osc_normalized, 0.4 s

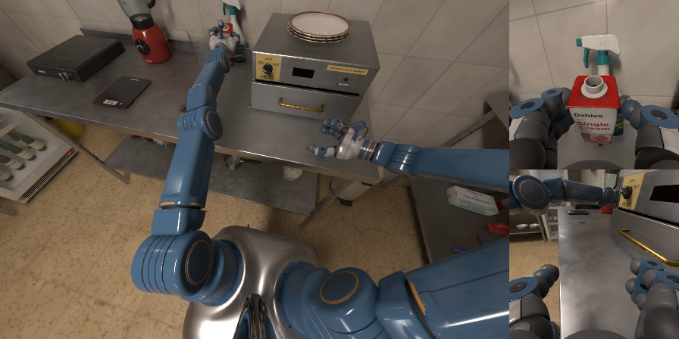R 457 -98 88, 33 92 -21, 94 -34 0, 85, tips 0 -55 116, 15 53 117, -15 53 117. L 870 356 171, 98 20 6, 20 -98 -3, 48, tips 0 37 116, 16 -34 117, -15 -34 117. Camera 47 17 494, 51 13 -85, 25 -97 0

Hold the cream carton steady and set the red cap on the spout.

[0.000, 0.000, 0.000, 0.000, 0.000, 0.000, -0.50, 0.000, 0.000, 0.000, 0.000, 0.000, 0.000, 0.000, 0.000, 0.000, -0.010, 0.025, -0.264, 0.012, -0.097, 0.001, 0.43, 0.000, 0.000, 0.000, 0.000, 0.000, 0.000, 0.000, 0.000, 0.000]
